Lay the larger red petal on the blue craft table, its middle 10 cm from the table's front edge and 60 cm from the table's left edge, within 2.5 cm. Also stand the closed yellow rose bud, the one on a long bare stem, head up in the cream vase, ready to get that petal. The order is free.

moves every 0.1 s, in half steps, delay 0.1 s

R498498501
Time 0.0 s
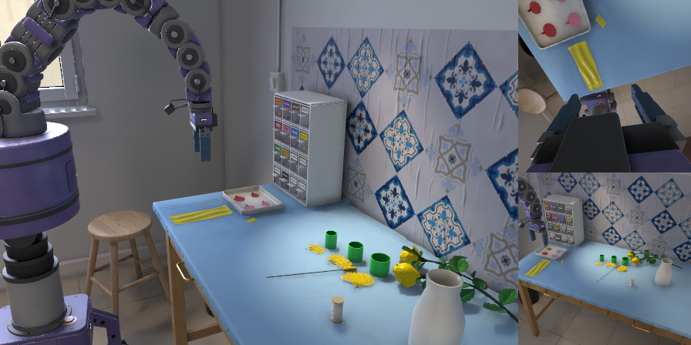C518 R456591566499600500532500405094e418481564

B501497501
B504490502
B509480504
B514470506
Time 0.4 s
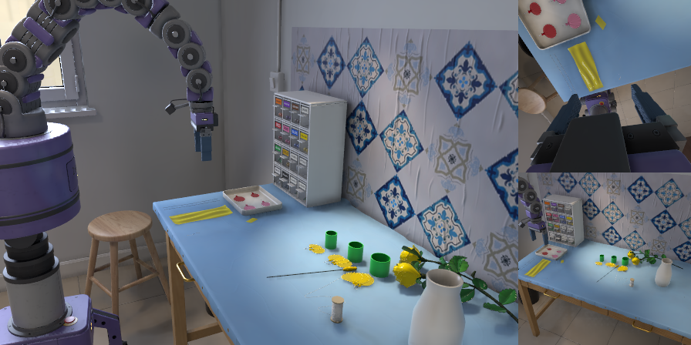C518 R458590566500600500532500405094e420481563

B518461508
B521454510
B524447511
B526443512
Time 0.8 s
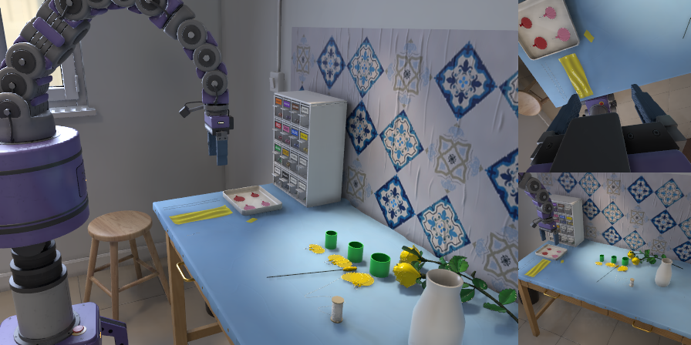C518 R471591555499600500534500406094e432482552

B528441513
B529439514
B529439513
B528440513
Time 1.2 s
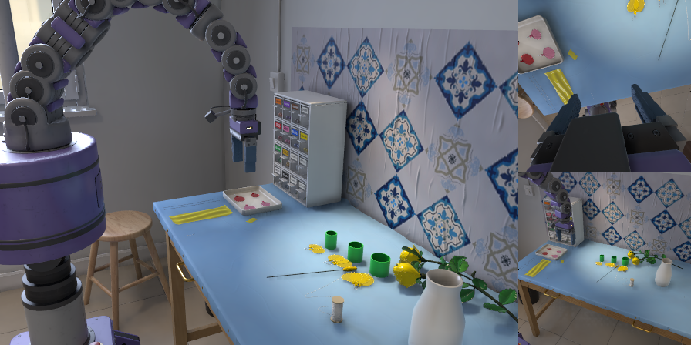C518 R491591540499600500538500407094e451481537

B526444512
B524449511
B521456509
B517463508
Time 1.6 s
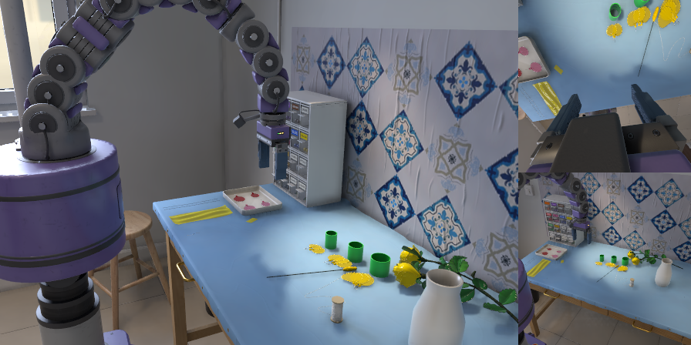C518 R510591527499600500541501409094e470481523

B512472506
B508482504
B504492502
hold
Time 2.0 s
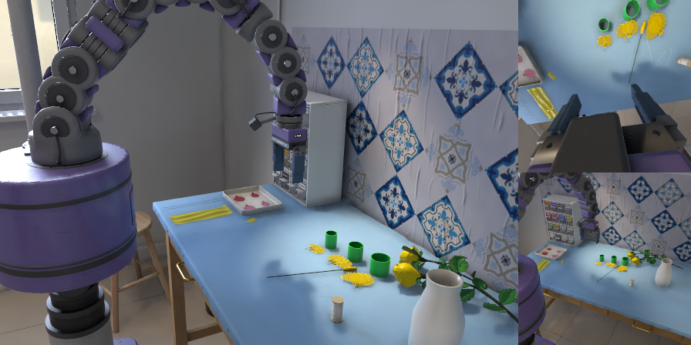C518 R518591522499600500543501410094e480481517

hold
hold
hold
hold
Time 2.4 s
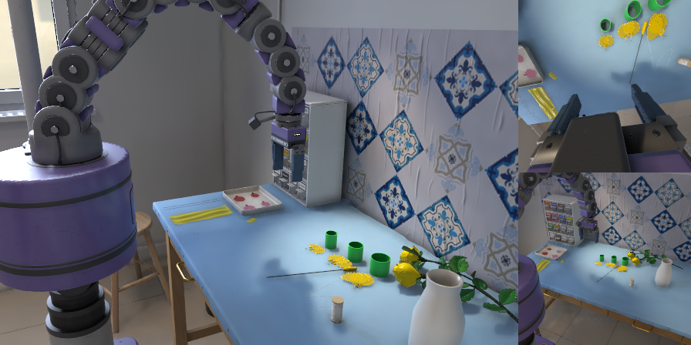C518 R518591523499600500543500410094e480481517

hold
hold
hold
hold
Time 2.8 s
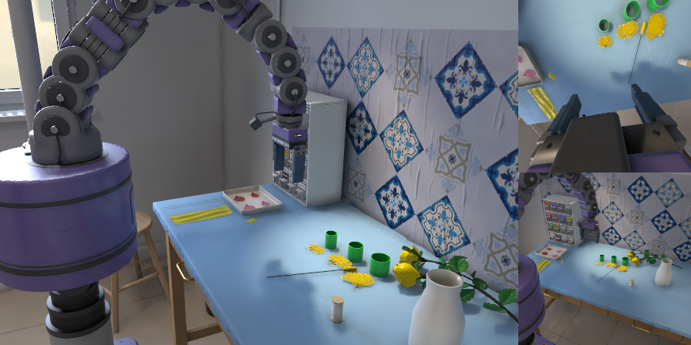C518 R518591522499600500543500410094e481481516

R511504489500502500460
R528514474500504500460
R544530457500508500460
R556544448499512498465
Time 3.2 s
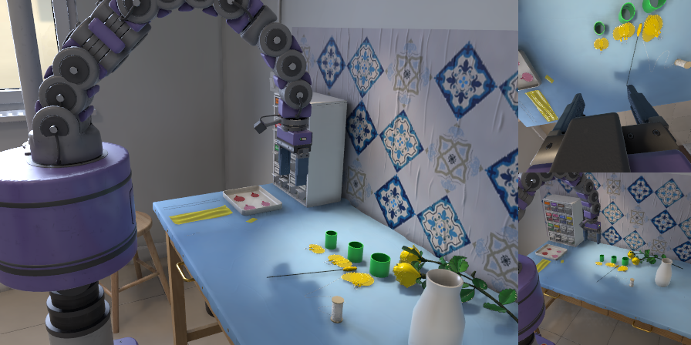C518 R522593519499600500541501409075e483483514

R560554447499516498500
R558562447499518498500
R557568450499518496500
R550574454499518496500
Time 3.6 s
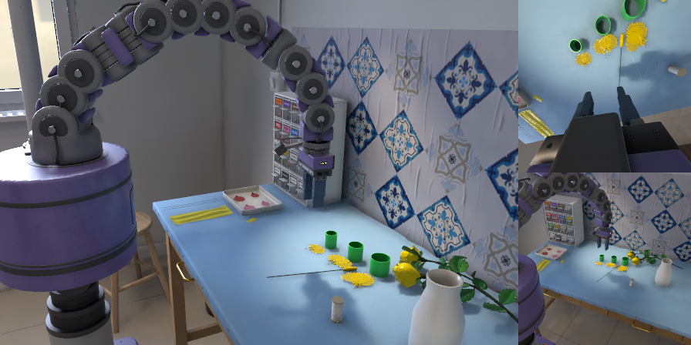C518 R535606507499600500530501404045e494497506

R545578459499518498500
R540582464499514498500
R532586471499510498500
R527580476499506496500
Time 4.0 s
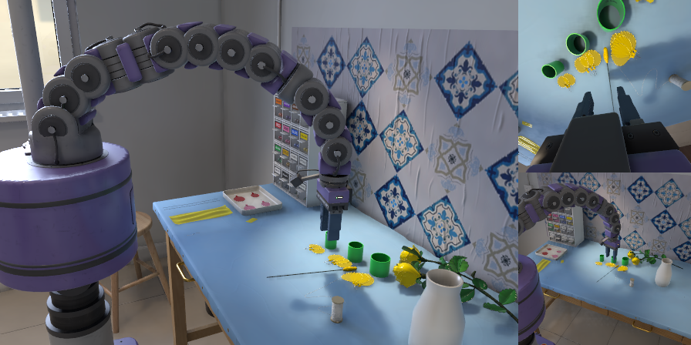C518 R545624499499600500518500402045e502516501

R515566488
R507544496
R500520500
hold
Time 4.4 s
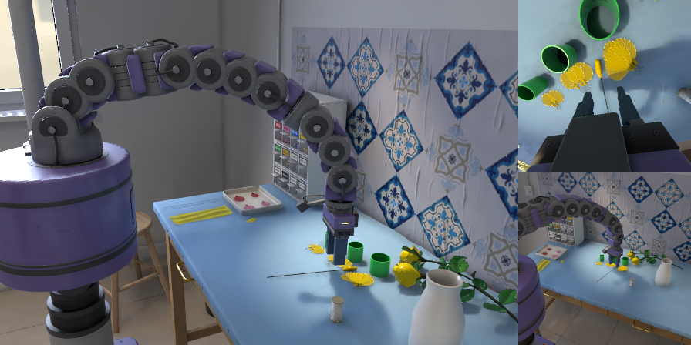C518 R548637496499600500517500401045e506531500

hold
hold
hold
R496494501
hold
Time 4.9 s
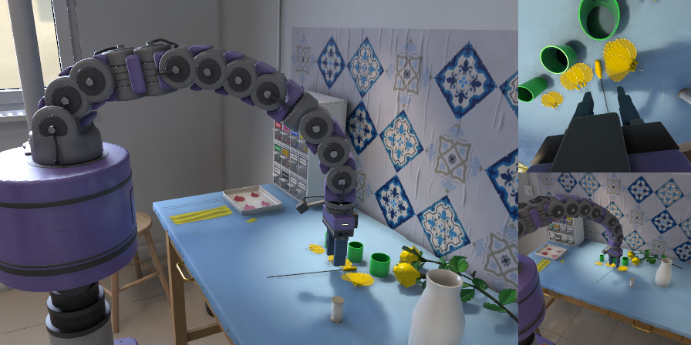C518 R548637496500600500517500401045e506531500

hold
hold
R497498503500500500468
R497502503
R495506503
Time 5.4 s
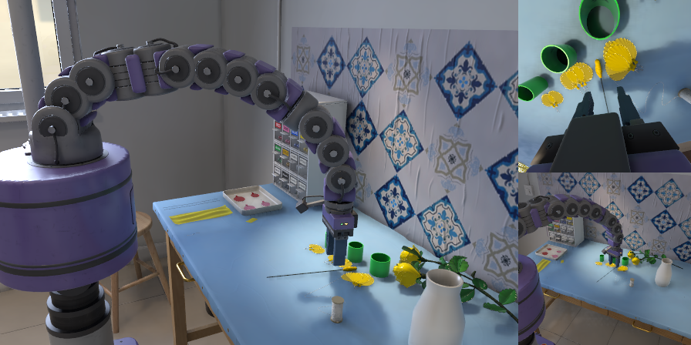C518 R548637496500600500517500401042e506531500

R495506503
R495506505
R495508505
R495508505
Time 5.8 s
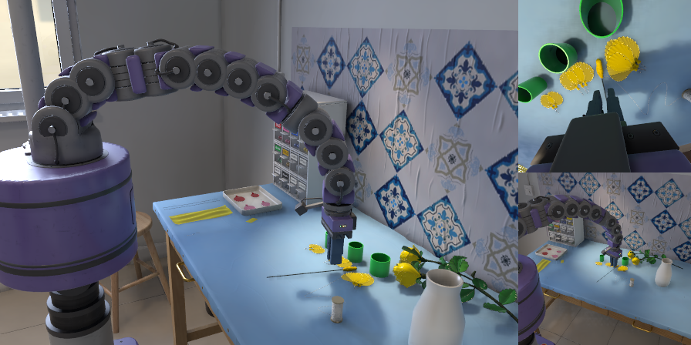C518 R547639497500600500517500401013e506532501

R495508503
R496506501
R498506501
R498508501
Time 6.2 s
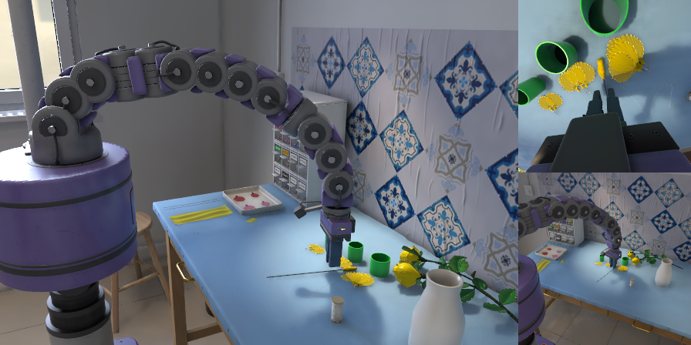C518 R547641497500600500517500401013e506534501

R498508501
R498508501
R498506501
R498506501
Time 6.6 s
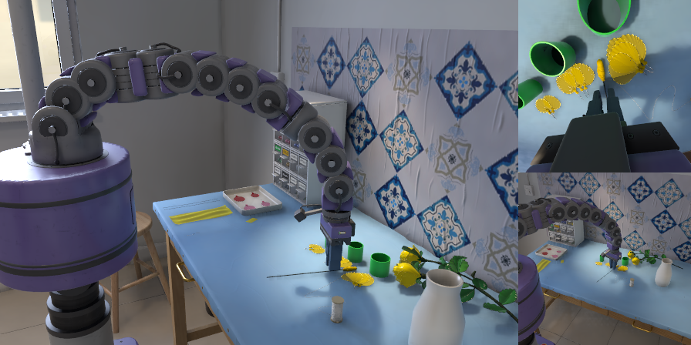C518 R547643497500600500517500401013e506536501

R498506501
R498506501
R500506500
R500504500
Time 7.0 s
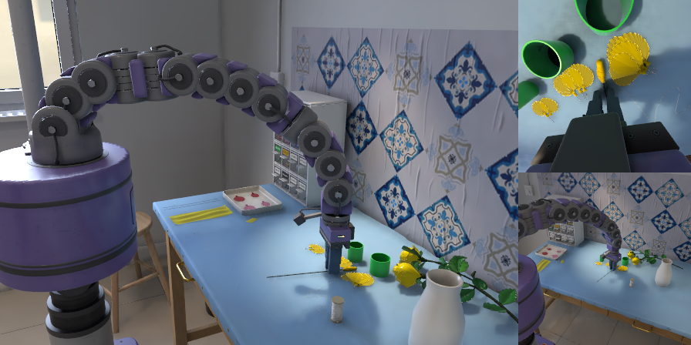C518 R546646497499600500517500401013e506538501

R500506500
R498496501
hold
hold
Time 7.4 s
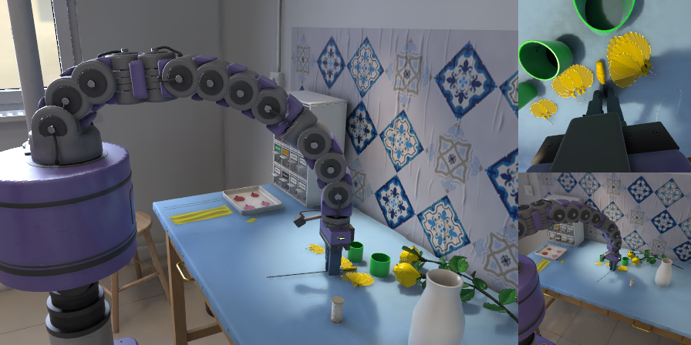C518 R546647497499600500517500401013e506539501

hold
hold
hold
R500496500
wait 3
R498496501499502498487
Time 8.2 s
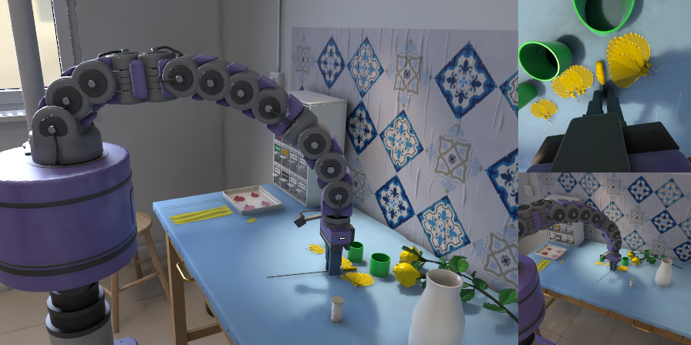C518 R547647497500600500517500401013e506539501

hold
R498496501500500500500
hold
hold
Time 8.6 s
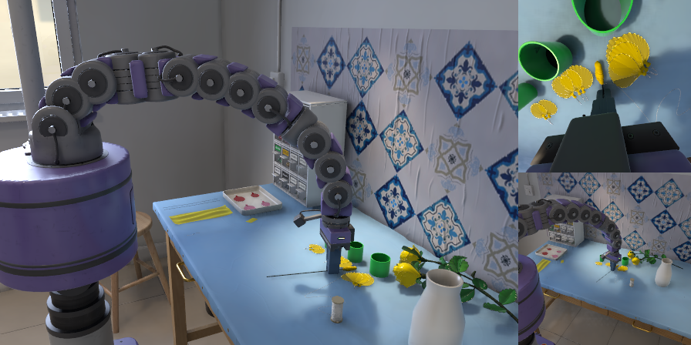C518 R547646497500600500516500401001e506539501

hold
R498476501
R498450501499500498500
R498420501499498490500
R496402501497496482500
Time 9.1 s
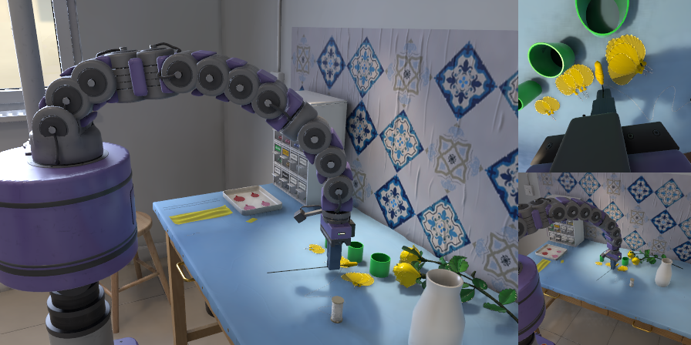C518 R547642497501600500516499401001e506534501

R499388498493496475500
R501388496492494469500
R504390493493494465500
R506394490493494465500
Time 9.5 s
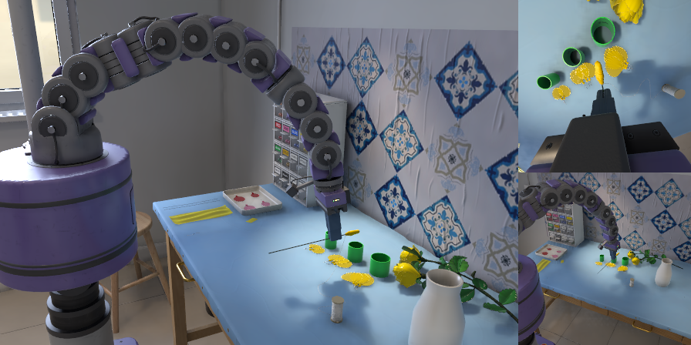C518 R547620496519598496519492402001e497510500

R507402488491494465500
R509410485491494465500
R509418479493494465500
R512424474493494465500
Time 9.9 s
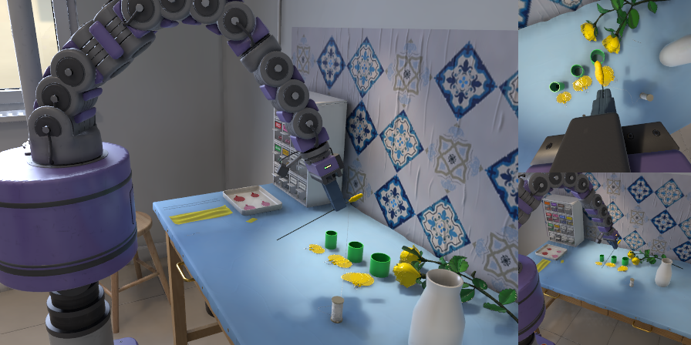C518 R549599494545589491520481404001e486493502

R515430469493494465500
R514440467493494465500
R517446462492494463500
R518450460490494463500
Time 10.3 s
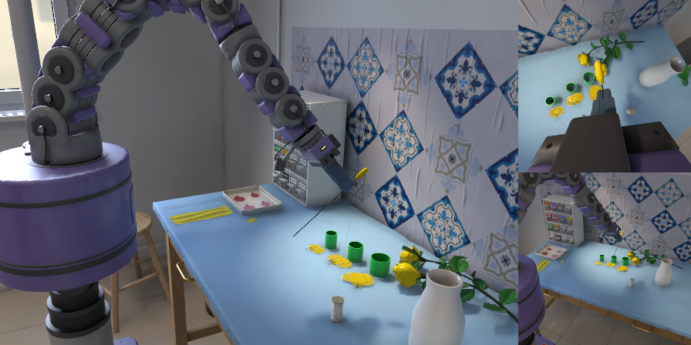C518 R552585487567574490518471406001e478488504

R517458456490494463500
R521462455492494463500
R523466453492494463500
R523472453492494463500
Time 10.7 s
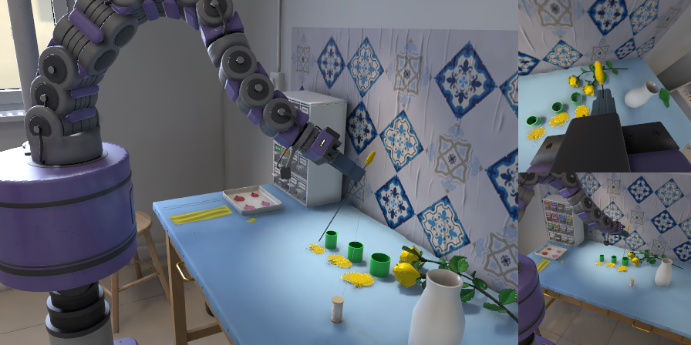C518 R557575478584553489513461409001e476493505

R520476451492494461500
R520478451492494461500
R521482453492494463500
R519488456492494463500
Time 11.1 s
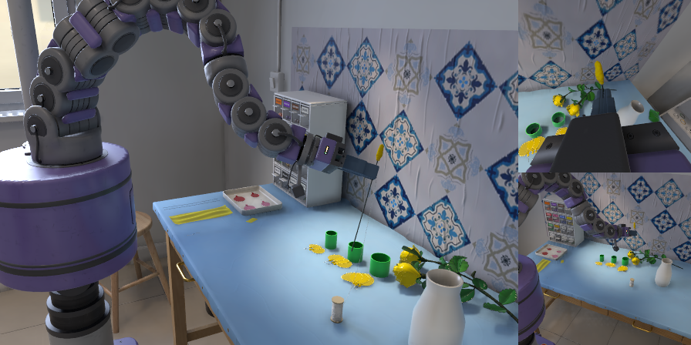C518 R563570468596527491505453412001e478503497

R518490458492494463500
R516490460492494463500
R514492467492494463500
R511494472492494461500
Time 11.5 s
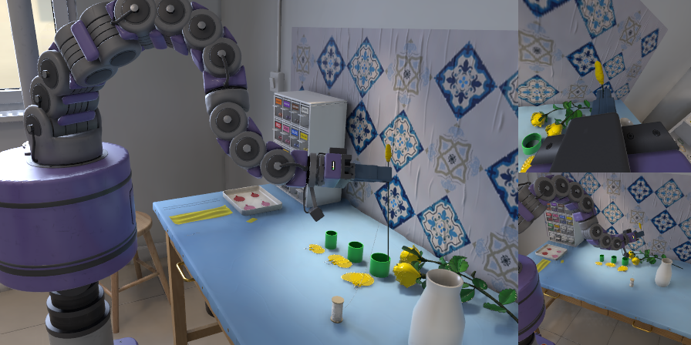C518 R567568458600501494496448415001e481517483

R507494480492494463500
R505496486493494465500
R500496492493496473500
R497498497495496481500
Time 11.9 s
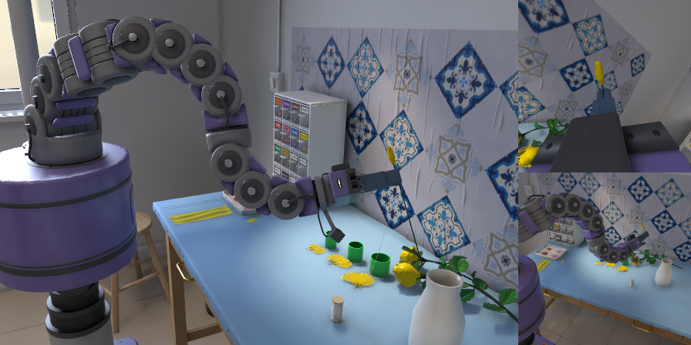C518 R570567454597475499485445418001e482533469

hold
hold
hold
hold
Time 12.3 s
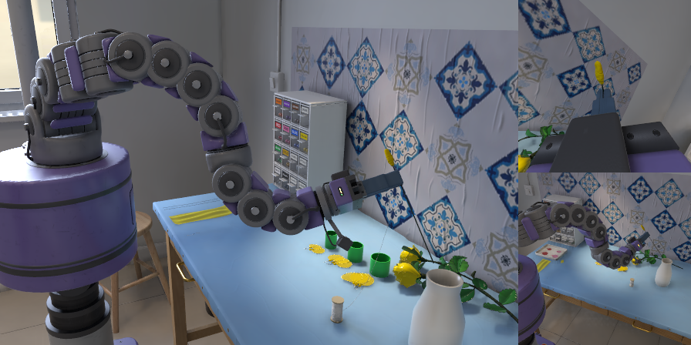C518 R570567453594466502482445419001e482539464

R498496501
hold
R498498499
R503510489
R510524475502502499500
R518524452514502505500
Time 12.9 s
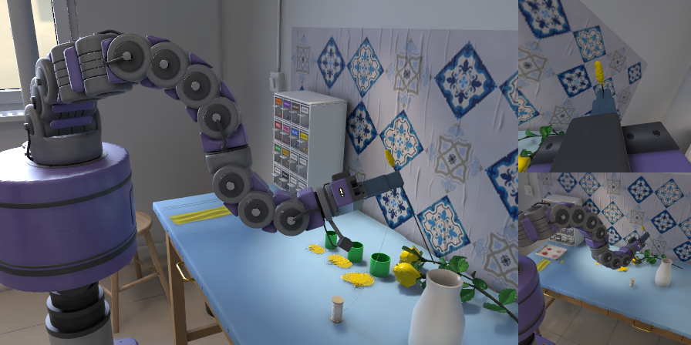C518 R570568452594466502482445418001e482540462

R525516438526500512500
R528514433533500516500
R528518435536500519500
R527524439536500519500
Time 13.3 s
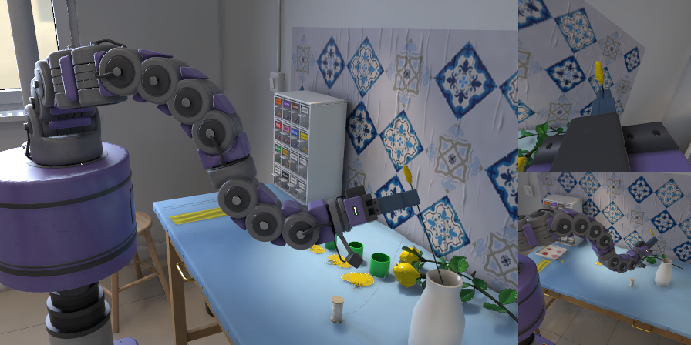C518 R576574440596473496485458411001e481543453

R522532444534500518500
R520542451534500518500
R517552456536500517500
R511568464534502518500
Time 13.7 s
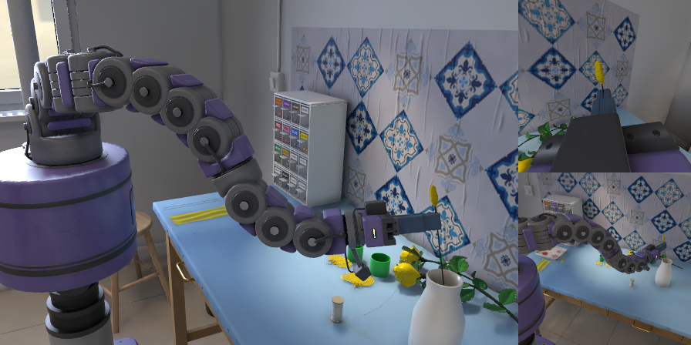C518 R582581428599487492489480403001e481545445

R508576475529502515500
R503566489520500511500
R499544496
R496522499
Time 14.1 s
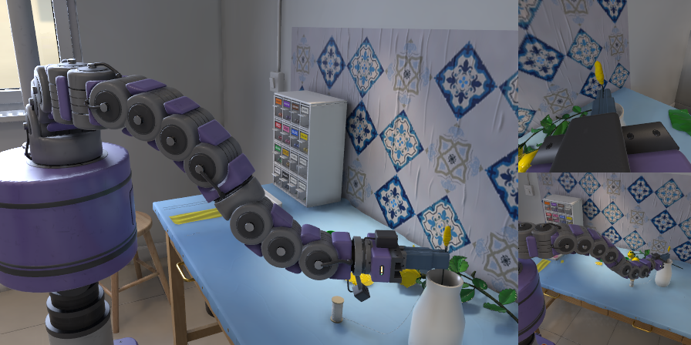C518 R585596423599499490490499401001e480555440

hold
hold
hold
Re492512492
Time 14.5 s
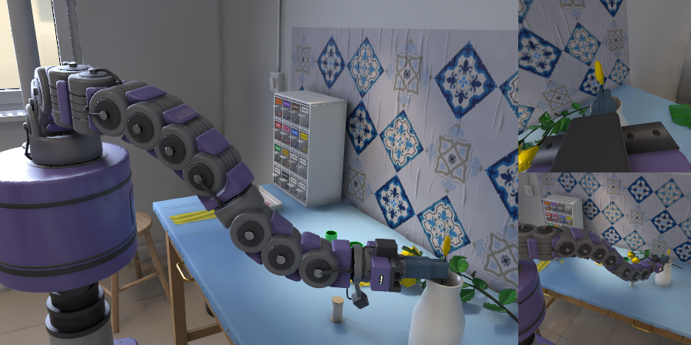C518 R584599422599500490490500401001e480557440

hold
hold
R499494502500500500521
R498494501
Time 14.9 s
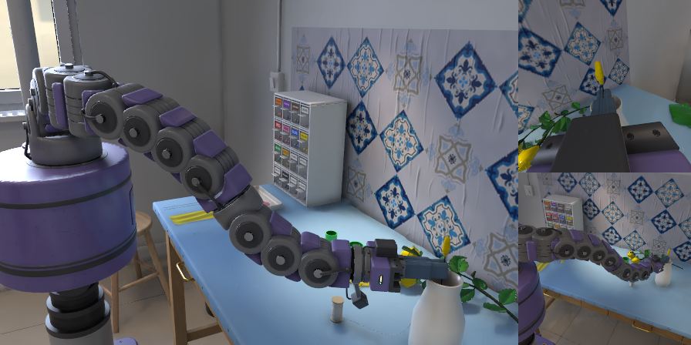C518 R584600422599500490490500401001e479558439

hold
hold
hold
hold
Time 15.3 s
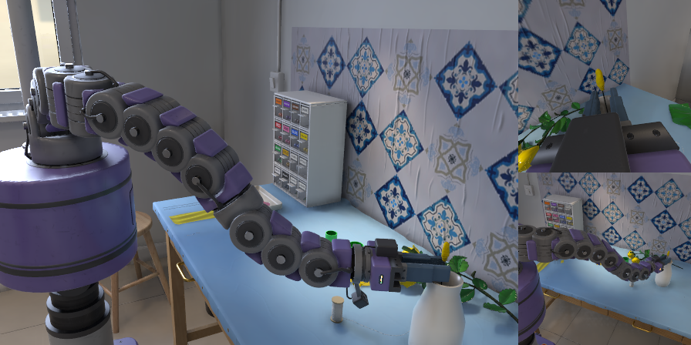C518 R584600422599500489489500401022e479558439

hold
hold
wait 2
R476492504
R451488509
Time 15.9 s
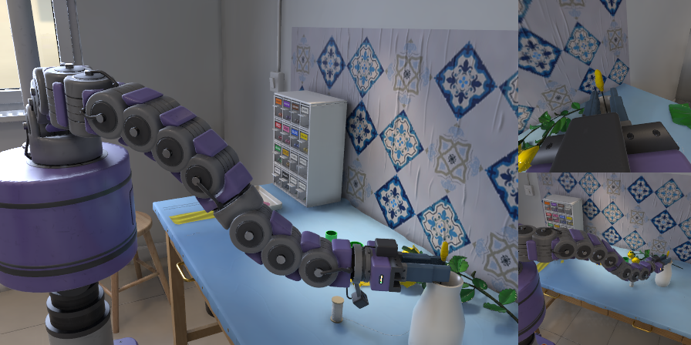C518 R584600422599500489489500401022e479558439

R431488520499502502500
R421484531497502505500e483444536
R429484558495498512500
R442482584492494517500
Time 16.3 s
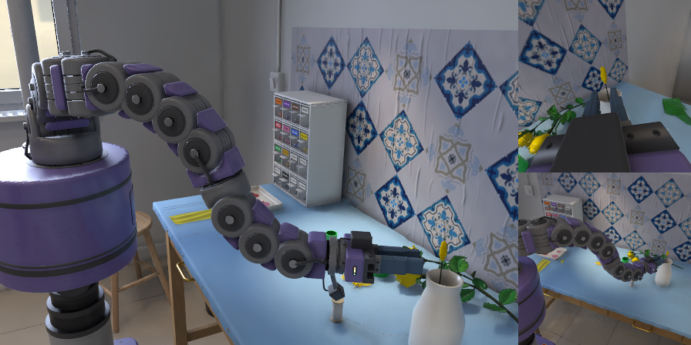C518 R572597426599502488488499401022e476547444

R453482603489492520500
R453486605489494521500
R453488605488494524500
R454492607486494526500
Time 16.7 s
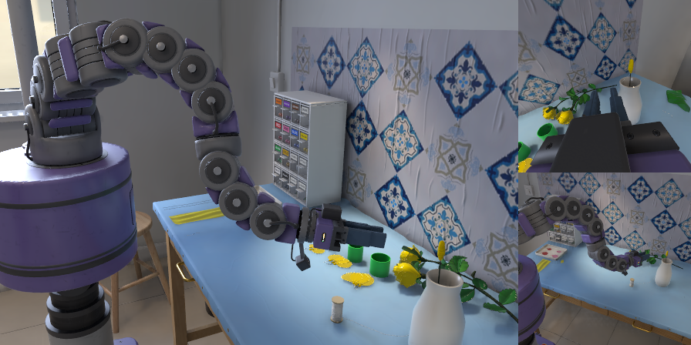C518 R560595446599515493494491401022e478532469

R454494607486494526500
R454496607486494526500
R452500608485492529500
R450500606485490529500
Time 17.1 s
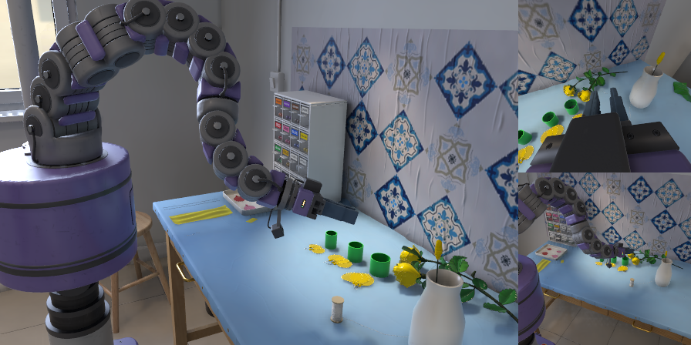C518 R549594471593536496503479402022e476520506

R450502606485488529500
R450506608485484531500
R449506605483480531500
R449508605485478531500
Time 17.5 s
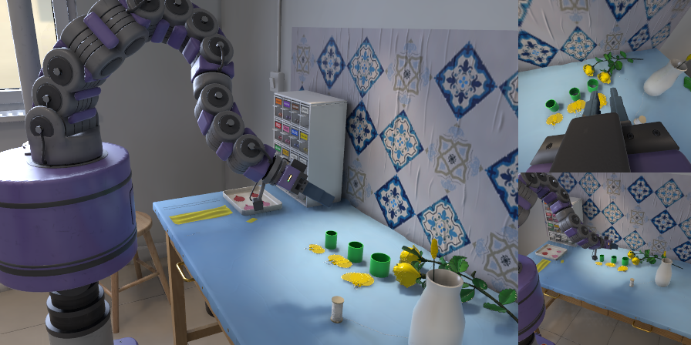C518 R540595491585552499516472405022e470514523

R452508602485476529500e461470570
R453508595484474527500e465470561
R454510591486472524500
R455510587486472524500
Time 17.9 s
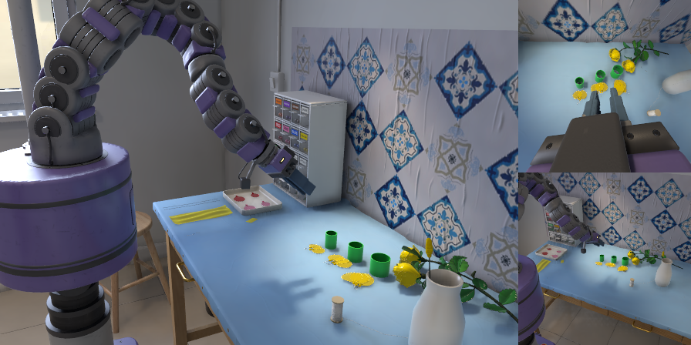C518 R530596512573568506538467414022e462507538

R457510586486470524500
R459510585486470524500
R458510584487470522500
R458512582487470522500
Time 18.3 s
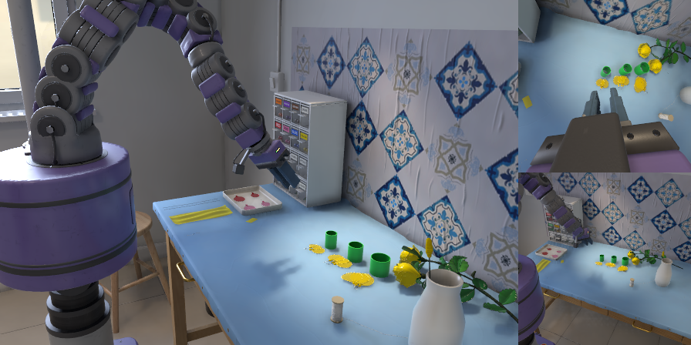C518 R522599530558581512561467428022e459499545

R456512578487470522500
R460512577489470520500
R467510565490474515500
R475506546490480511500
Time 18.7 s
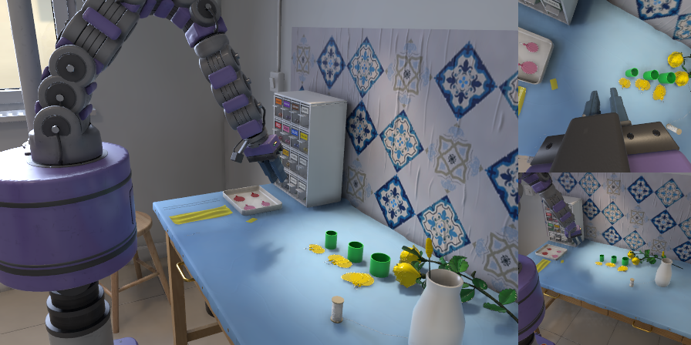C518 R513602548542590515580472446022e462492546

R478506535494484510500
R480506534496486509500
R482504532496488507500
R482504534494486508500
